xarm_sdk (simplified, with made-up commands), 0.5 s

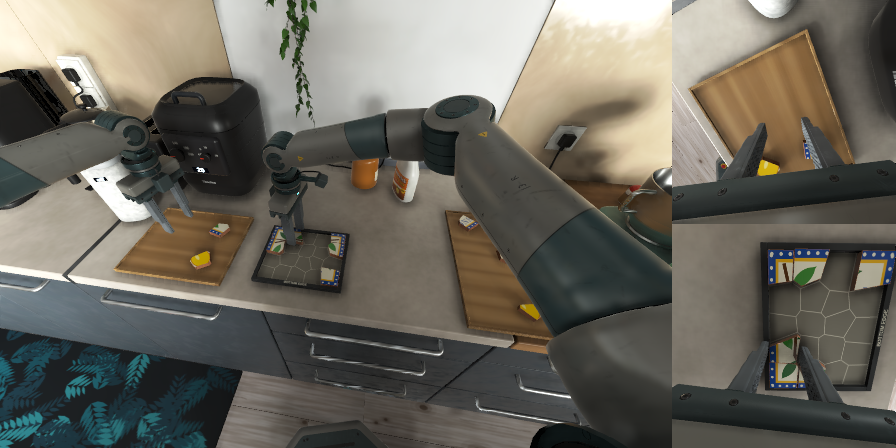R 643 56 28, 0 0 -100, -92 38 0, 51. L 683 372 72, 0 0 -100, 86 -51 0, 56. Base. Head -6 46. Camera 137 -6 585, 69 -7 -72, -10 -99 0
right.set_servo_cartesian([642.9, 56.3, 28.2, -180.0, -0.1, -112.5])
right.set_gripper_position(335)
left.set_servo_cartesian([683.0, 372.4, 72.1, 179.9, 0.0, 59.4])
left.set_gripper_position(374)
base.move(0.0, 0.0, 0.0)
head.move(-5.9, 46.0)

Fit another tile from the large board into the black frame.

right.set_servo_cartesian([632.9, 7.0, 66.9, -180.0, -0.1, -114.1])
left.set_servo_cartesian([683.1, 372.4, 72.1, 179.9, 0.0, 59.4])
base.move(-0.1, -0.1, 0.0)
head.move(-5.8, 46.0)
